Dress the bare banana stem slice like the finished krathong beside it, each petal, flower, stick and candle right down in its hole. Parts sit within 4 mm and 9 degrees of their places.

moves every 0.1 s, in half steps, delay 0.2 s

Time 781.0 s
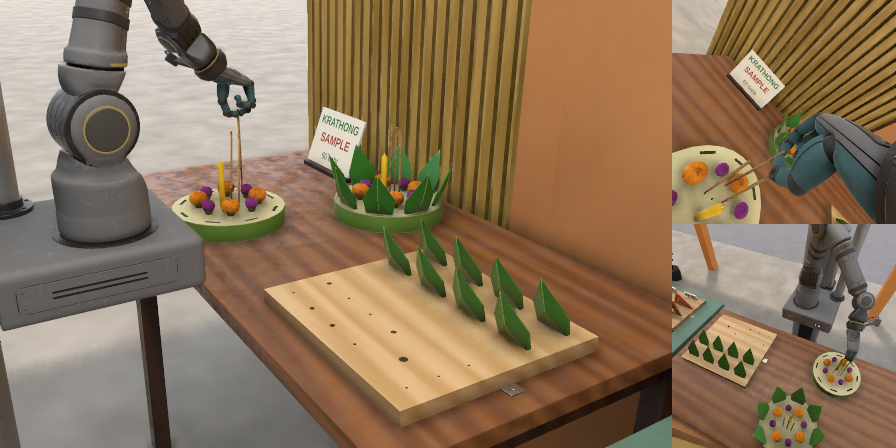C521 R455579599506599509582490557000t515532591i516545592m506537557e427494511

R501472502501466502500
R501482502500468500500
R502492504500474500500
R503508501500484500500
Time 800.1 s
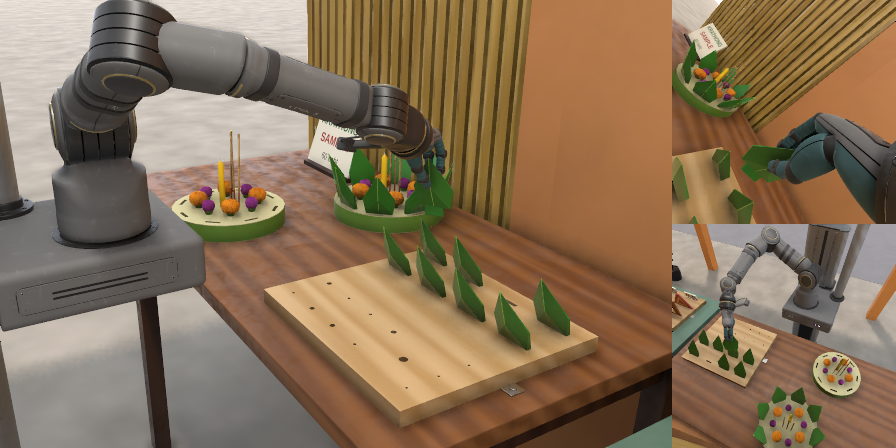C521 R538582512524592531548460578005t513529604i517546605m504547606e447525447

R378520597498436496500
R378518597498436496500
R378518597498436496500
R378518597498436496500
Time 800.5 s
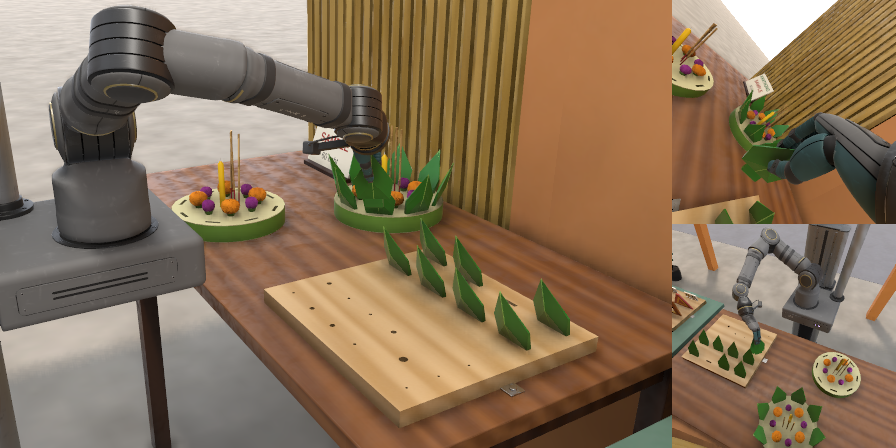C521 R516585529513592537515462591005t513529604i517546605m504547606e448527446

R380518596501438497500t501508498
R379518594501440497500t501507499i500496499m500497499
R379520594501444497500t500506499
R385522592500450496500
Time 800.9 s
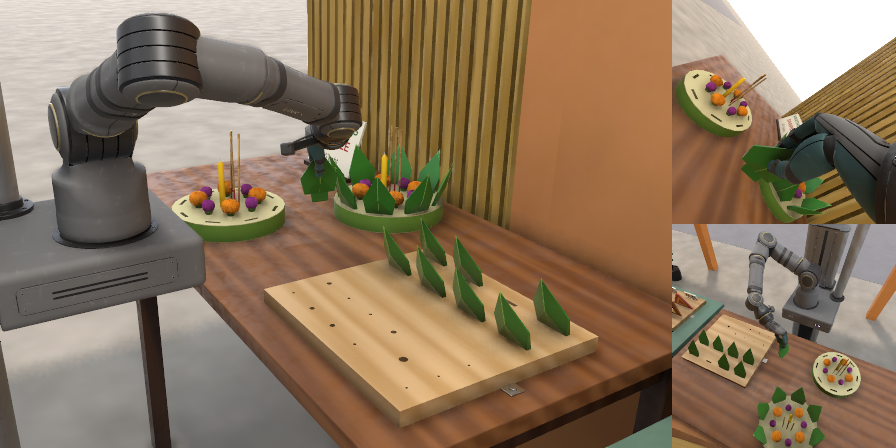C521 R492589548500592538474463589005t513529604i517546605m504547606e455529450

R396528583501462497500t500507498
R415534566501476497500t500508497i500495498
R439542545500488500500t501509497
R464542528i500494498m500496498
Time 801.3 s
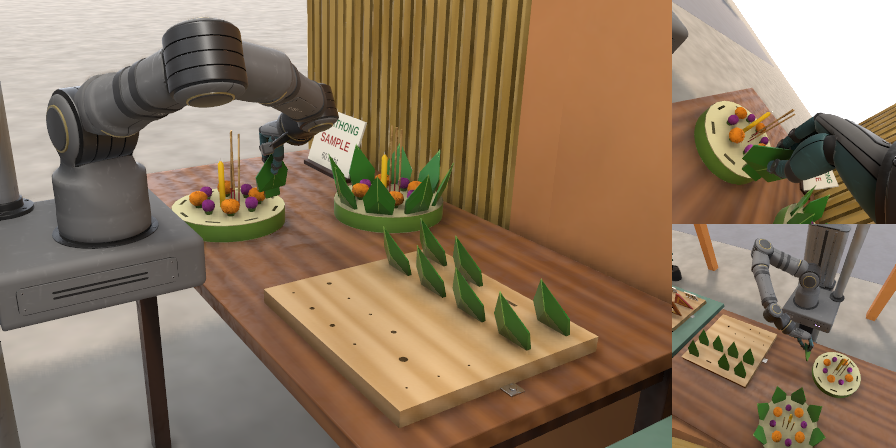C521 R471593564490592537447464577005t513529605i517547606m503547606e465531460

R484538513t500506498i500496498m500497498
R495528504
R500516500i499496499
hold
